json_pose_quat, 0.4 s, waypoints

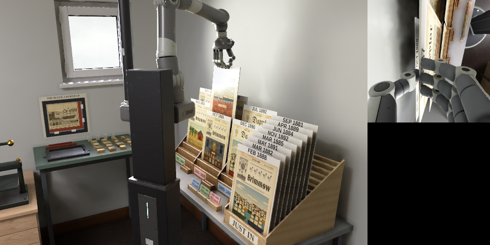R 510 -89 696, 9 -5 -99, -85 52 -10, 0, tips 0 -26 176, 30 -6 167, 0 -6 167, -30 -6 167. Base. Camera -1248 -909 820, 82 52 -23, 53 -85 -3
{"arm": {"position": [0.510, -0.089, 0.696], "rotation": [0.024, -0.490, 0.870, -0.044], "gripper": 0.000, "thumb": [0.000, -0.026, 0.176], "index": [0.030, -0.006, 0.167], "middle": [0.000, -0.006, 0.167], "ring": [-0.030, -0.006, 0.167]}, "base": [0.000, 0.000, 0.000]}

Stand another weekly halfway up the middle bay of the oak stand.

{"arm": {"position": [0.468, -0.100, 0.544], "rotation": [0.065, -0.485, 0.871, -0.035], "thumb": [0.000, 0.001, 0.165], "index": [0.030, -0.020, 0.157], "middle": [0.000, -0.020, 0.157], "ring": [-0.030, -0.020, 0.157]}}
